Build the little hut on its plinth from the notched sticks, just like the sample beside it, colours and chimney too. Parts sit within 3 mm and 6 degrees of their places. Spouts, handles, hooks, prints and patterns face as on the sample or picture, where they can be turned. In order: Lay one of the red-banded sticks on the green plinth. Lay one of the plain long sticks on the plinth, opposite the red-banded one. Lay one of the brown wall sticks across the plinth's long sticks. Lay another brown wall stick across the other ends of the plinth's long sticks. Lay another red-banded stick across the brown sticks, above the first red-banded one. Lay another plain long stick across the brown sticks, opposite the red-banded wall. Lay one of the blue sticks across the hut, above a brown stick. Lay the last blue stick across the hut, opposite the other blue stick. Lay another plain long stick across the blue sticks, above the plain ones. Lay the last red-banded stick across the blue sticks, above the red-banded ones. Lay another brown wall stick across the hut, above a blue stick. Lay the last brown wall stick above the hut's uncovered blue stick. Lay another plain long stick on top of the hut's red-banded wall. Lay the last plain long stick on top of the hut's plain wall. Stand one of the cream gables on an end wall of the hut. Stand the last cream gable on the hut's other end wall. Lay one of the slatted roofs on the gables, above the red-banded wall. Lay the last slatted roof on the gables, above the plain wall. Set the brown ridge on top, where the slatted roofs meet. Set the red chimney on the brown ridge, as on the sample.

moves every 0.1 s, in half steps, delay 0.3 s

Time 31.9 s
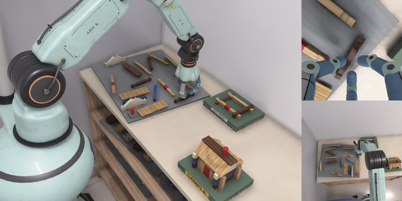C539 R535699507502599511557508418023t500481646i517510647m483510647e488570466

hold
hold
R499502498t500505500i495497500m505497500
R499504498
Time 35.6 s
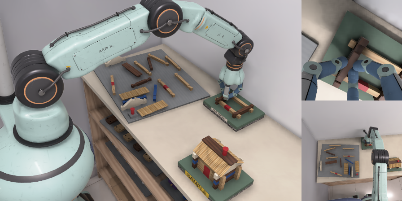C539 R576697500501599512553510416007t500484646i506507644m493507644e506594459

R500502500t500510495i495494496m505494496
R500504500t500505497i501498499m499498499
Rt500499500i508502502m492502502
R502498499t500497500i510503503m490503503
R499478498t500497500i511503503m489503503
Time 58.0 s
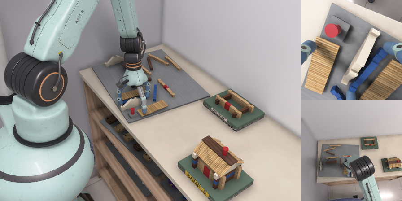C539 R485703496506599485460516590118t500429647i557531646m444530646e467560477

hold
hold
R502480499
R507456500
R527436502
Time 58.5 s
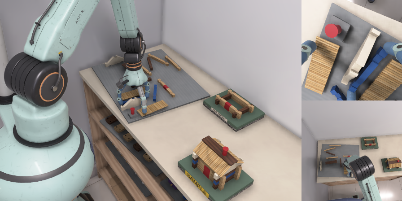C539 R485703496506599485460516590118t500429647i557532646m444532646e467560477

R551430504500498500500
R576446505500496500500
R596466508500494500500
R602484509500494500500
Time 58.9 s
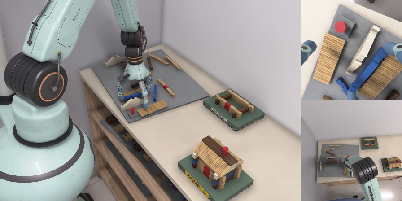C539 R487696496506599486460516590118t500429647i557532646m444532646e465554472

R602494509500494500500
R603498508500494500500
R602500506500494500500
R602500503502494499500
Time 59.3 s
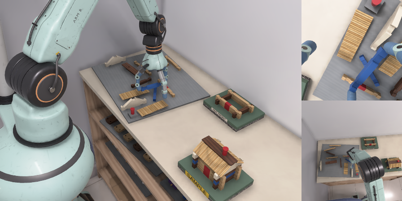C539 R507686498506599486456515589118t500429647i557532646m444532646e470554467

R604500502502494499500
R602498499502496499500
R602498496500496497500
R601500492499494498500
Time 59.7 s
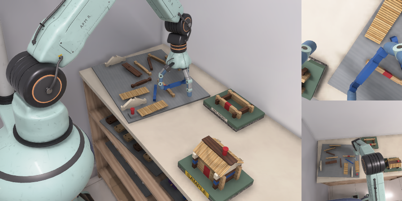C539 R529686500505599487452514587118t500429647i557532646m444532646e480562467

R599500488500494500500
R602502483502494499500
R597504482502494499500
R588512484
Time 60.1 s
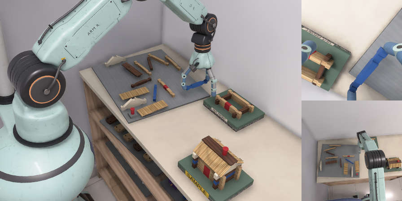C539 R551685500506599487449514585118t500429647i557532646m444532646e490573466

R573520488
R547522492
R523520498
R509512498
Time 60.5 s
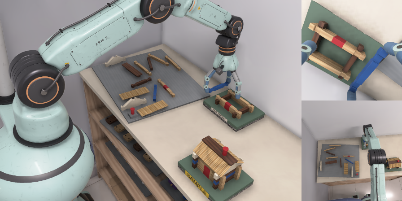C539 R572687497505599488445513583118t500429647i557532646m444532646e501589464

R502504499500498497500
hold
hold
hold
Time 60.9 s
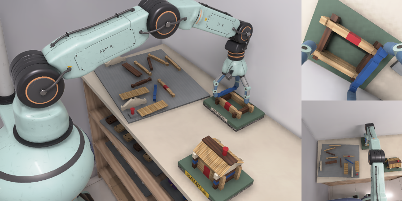C539 R579691496506599488445513583118t500429647i557532646m444532646e504598464

R500502500499502498500
R499506498498502497500
R497510500
R499510498
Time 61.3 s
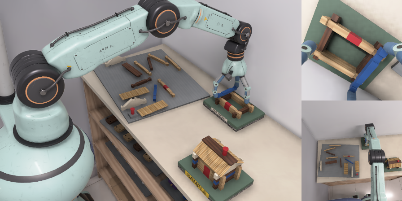C539 R579691496507599488445513582118t500429647i557532646m444532646e504597464

R500508500
R500506500
R500504500
hold
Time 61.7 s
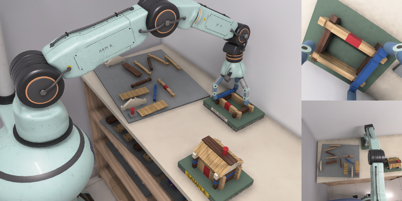C539 R579693495508599487446515583118t500429647i557532646m444532646e504597464

hold
Ri506503500m494503500
hold
Ri507504499m493504499
Ri506504499m494504499
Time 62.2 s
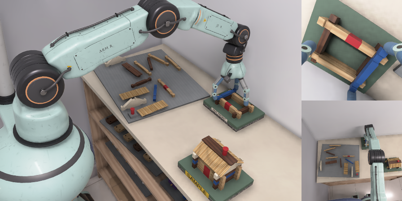C539 R579693496508599487446515583118t500429647i557532646m444532646e504597464

Ri502502500m497502500
Ri500501501
Rm501499501
hold
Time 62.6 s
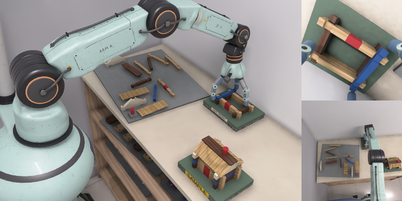C539 R579693496508599487446515583130t500429647i565537646m436537646e504597464

Ri499500500
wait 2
R498478501t500510500i490494500m510494500
R491458502t500511500i489494500
R461454512501494502500i490494500m510495500
R430464520500484503500t500505500i490494500m510495500
R414480525500476503500t500503500i490494500m510494500
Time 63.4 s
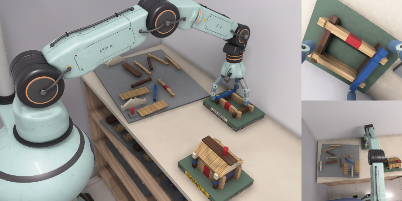C539 R579692496508599487446515583125t500431647i562536647m439535647e504596464

R409498526501468504500t500504500i490494500m510494500
R409508526502464506500t500506500i490494500m510494500
R414510525502466506500t500508500i490494500m510494500
R411512524502464506500t500509500i490494500m510494500
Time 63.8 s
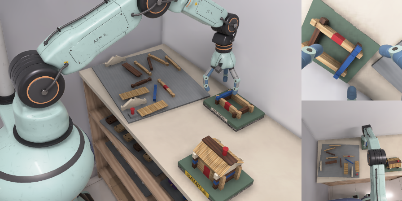C539 R566684499508599488437514577098t500441647i548528647m452528647e496581465

R409514526502464503500t500509500i490494500m511494500
R412514526502464503500t500511500i490494500m511494500
R415512524501466504500t500512500i489494500m511494500
R414512525502466503500t500512500i489494500m511494500
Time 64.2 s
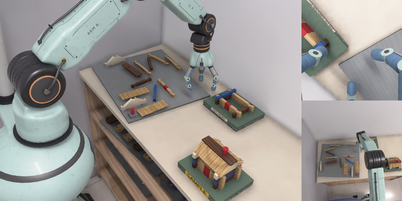C539 R546686504507599492419511557074t500449647i537521647m463521647e488570467

R411514524502464503500t500513500i489494500m510494500
R411516524502464503500t500513500i495497500m505497500
R414520525502466503500t500513500i496497500m504497500
R420524523501474502500t500503499i495497498m506497498
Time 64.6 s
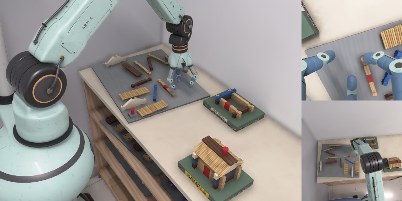C539 R527689509508600495406509533047t500463647i525514647m476514647e479564470

R433528518501484502500t500508496i486492494m514492494
R454528512501492502500t500504498i496498498m504498498
R478524507501496502500t500511497i491495496m509495495
R494514502t500514495i488493492m513492492
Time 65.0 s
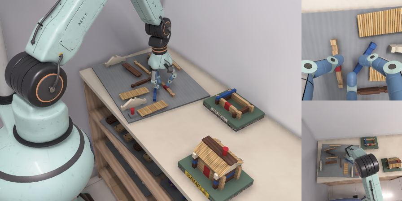C539 R508693514507600498401507510027t500477647i518510647m482510647e472561474

Rt500497502i503502502m496502502
R500500500t500494504i510506505m489506505
hold
R500502500
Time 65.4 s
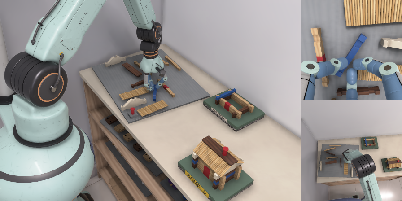C539 R501698516507600499400507506003t500487643i507504642m494504641e471563477

R502510499t500499500
R502520499
R500524500
R500520500
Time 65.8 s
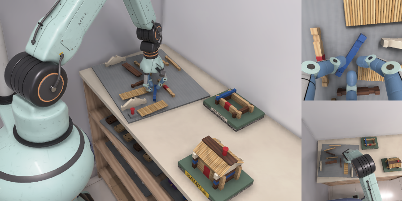C539 R501698516506600499400506506022t500481647i516509646m484509646e471563477

R500512500
hold
hold
hold
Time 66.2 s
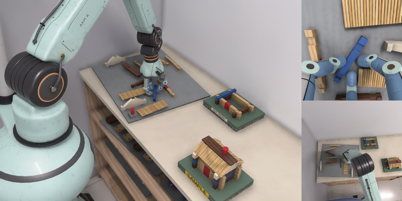C539 R502702516506600499400506506023t500480646i517510646m483509646e472566479

R500502500t500505500i496498500m504498500
R500504500
Rt500505500i496498500
R500502500t500499500i496497500m499500500
Ri496497500m499500500
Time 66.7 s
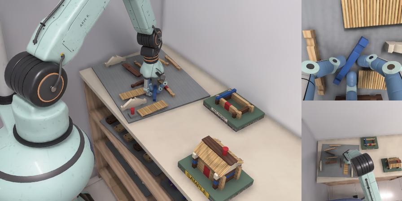C539 R502703516506600499400506506022t500481646i517509647m483509646e473566479

Rt500506498i495497498m505497498
Rt500511496i491494494m511494495
R500496500t500514494i489493492m514492493
R502476499500502500500i491492493m510492494
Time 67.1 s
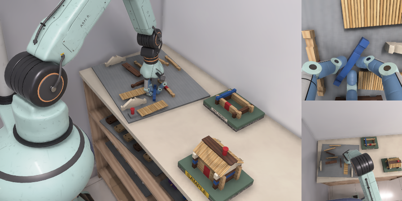C539 R502704516506600499400506506018t500482647i512508647m485509646e473567479

R508452497t500513494i495492496m505492497
R530434487500508500500i496491497m503492497
R558428477500514500500i497491497
R580446467500524500500
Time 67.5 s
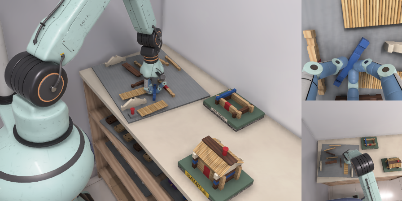C539 R502702516506600499400506506007t500484647i506507644m493507644e472565478

R597468460498532501500t500512494i493493495m507493495
R603488458498536501500
R605496456500538500500
R603498458500536500500
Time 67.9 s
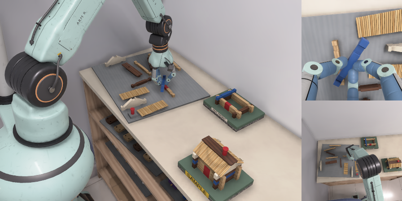C539 R513688511506600499402507517007t500484647i506507644m493507644e473558470

R602500459499536498500
R603500458499538498500
R602500456499536498500
R602500456499536498500
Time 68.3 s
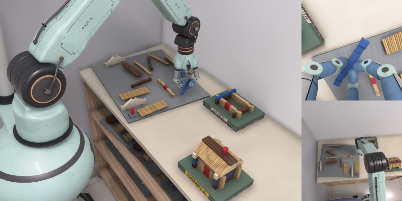C539 R535686502504600497410505543007t500484647i506507644m493507644e484564465

R603500458499536498500
R602500459500534497500
R600504457499534496500
R588512461499524498500
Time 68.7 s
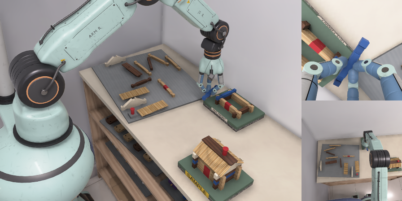C539 R558686493504600495426506567007t500484647i506507644m493507644e495574461

R574518469499514498500
R550522480500508497500
R526522491
R509512498
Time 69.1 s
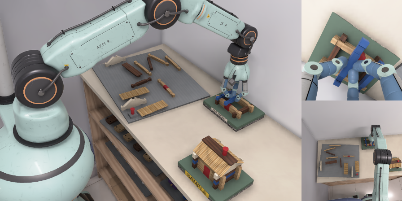C539 R579688485503600494443507582007t500484647i506507644m493507644e505589456

hold
hold
R500500500
hold
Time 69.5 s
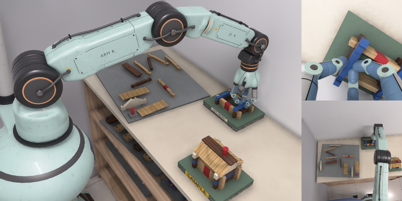C539 R586692482503600494446507584007t500484647i506507644m493507644e509599455

R500504500
R502506499497500500500
R502508499
R500510500
R500510500
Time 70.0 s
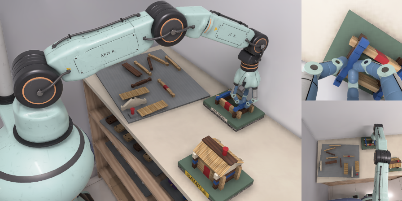C539 R587692482504600494446507584007t500484647i506507644m493507644e509599455

R500508500
hold
hold
hold
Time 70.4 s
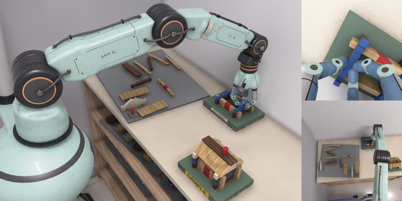C539 R587694482504600493446508584007t500484647i506507644m493507644e509601455

R500500500t500506498i497496498m503496498
R500502500t500499500i499500500m501500500
R498502501t500498500i502501500m498501500
R500498503t500496499i504502500m496502500
R500478503
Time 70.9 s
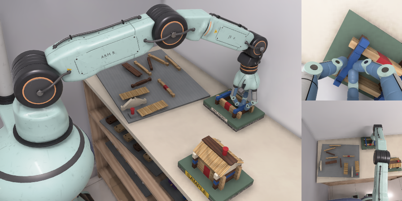C539 R587694482504600493446508584008t500484647i506507644m493507644e509601455

R495460506
R476452531500504500500t500500501i504501501m496501501
R457458560502510499500t500501500i506501502m495501502
R445474576503518498500i506501502
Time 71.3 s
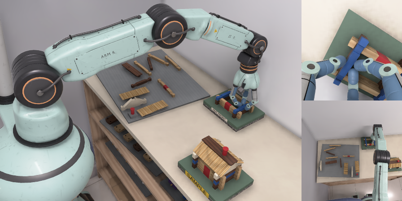C539 R587693482504600493446508584014t500480647i509509644m490509644e509600455

R440492583503524498500m496500502
R443502580506530498500i503500501
R440506580506534498500
R442506579506534498500
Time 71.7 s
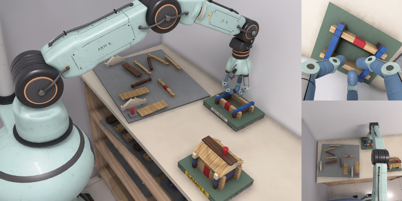C539 R580685491505600493451508587019t500480647i513510645m486510645e503590460

R442508579506534498500
R443508578509534498500
R442508579509536498500
R442506579507536500500
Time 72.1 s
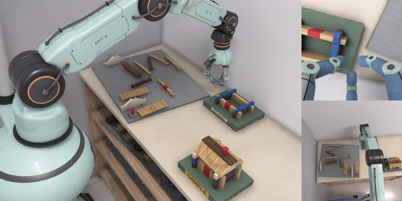C539 R565685510506600496475506597022t500480646i517510646m484509647e497586468

R442508579507534500500
R443508580507534500500
R443508578507534500500
R442508579507536500500
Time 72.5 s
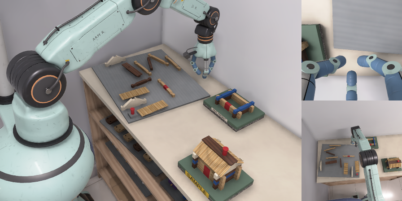C539 R554687525506600499498501600023t500480646i517510646m484509647e491585476

R443508578507534500500
R442508579508534501500
R443506578508534501500
R442508576508536501500
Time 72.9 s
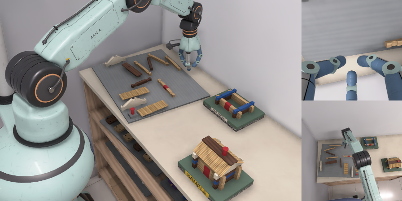C539 R540689544507600502527496596023t500480646i517510646m484509647e484587484

R442508579508536501500
R440512580507532500500
R442514579506526501500
R447520572506518501500
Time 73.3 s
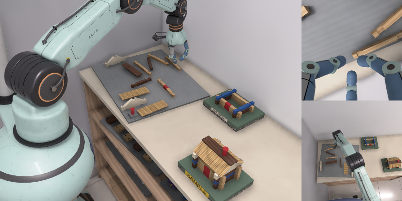C539 R527690561508600505551491585023t500480646i517510646m484509647e477592492

R456526558503510500500
R472526539
R489522518503502500500
R496512505
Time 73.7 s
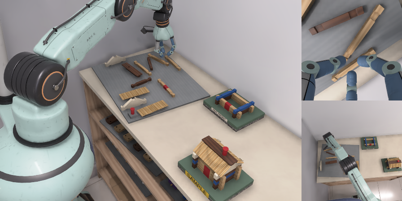C539 R514693578509599508567488573023t500480646i517510646m484509647e470603500

hold
R500500500
hold
hold
